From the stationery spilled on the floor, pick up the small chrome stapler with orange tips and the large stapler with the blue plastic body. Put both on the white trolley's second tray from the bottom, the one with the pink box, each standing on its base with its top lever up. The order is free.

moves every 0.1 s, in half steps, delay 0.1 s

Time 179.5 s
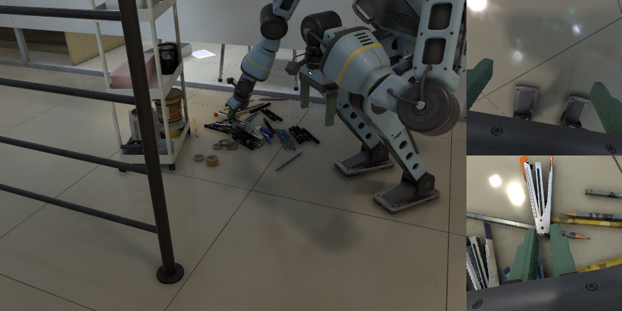C530 R492700683465585540563490577014e536587629 L552617495500600500464500593110e595589437

hold
R500502498500500500497
hold
R500500500500500500497
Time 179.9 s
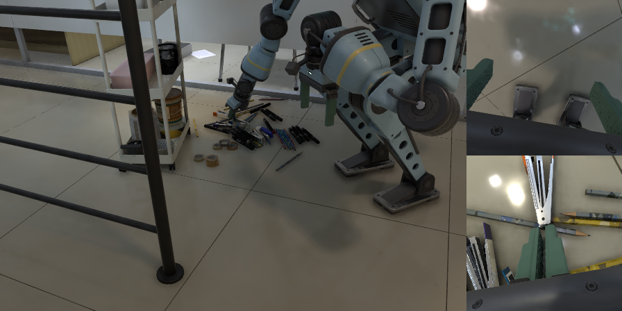C530 R492700683465585540563490577005e535587629 L552617495500600500464500593110e595589437

hold
hold
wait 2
R496502489498498500540e541514499
R499494492498498500540e581526500
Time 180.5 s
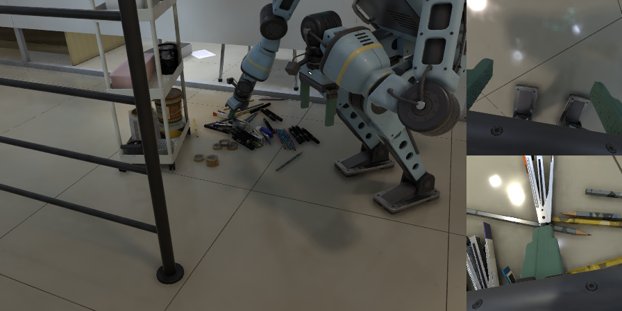C530 R492700683465585540563490577000e535587629 L552617495500600500464500593110e595589437

R510476500500502500539e600526500
R510464500
R509468495502500500500
R503474494
